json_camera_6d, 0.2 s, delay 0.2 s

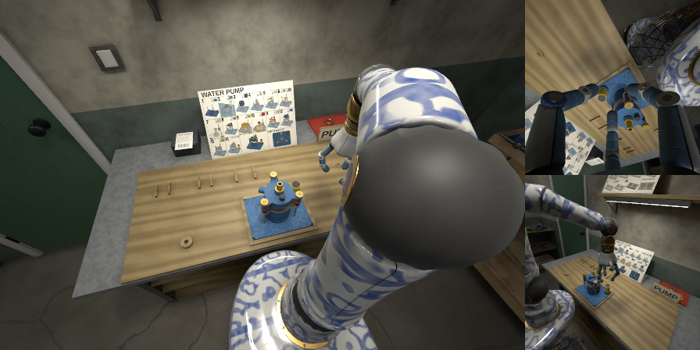R 216 -11 588, 0 63 78, -77 50 -40, 47, tips 0 -31 146, 27 16 146, -28 16 146. Base. Camera 704, 0 -64 -77
{"arm": {"position": [0.216, -0.011, 0.588], "rotation": [0.638, 0.598, -0.485, -0.770, 0.496, -0.400], "gripper": 0.047, "thumb": [0.000, -0.031, 0.146], "index": [0.027, 0.016, 0.146], "middle": [-0.028, 0.016, 0.146]}, "base": [0.000, 0.000, 0.000]}

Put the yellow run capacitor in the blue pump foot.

{"arm": {"position": [0.230, -0.003, 0.578], "rotation": [0.637, 0.593, -0.493, -0.771, 0.494, -0.402], "gripper": 0.047, "thumb": [0.000, -0.032, 0.146], "index": [0.028, 0.016, 0.146], "middle": [-0.027, 0.016, 0.146]}, "base": [0.000, 0.000, 0.000]}
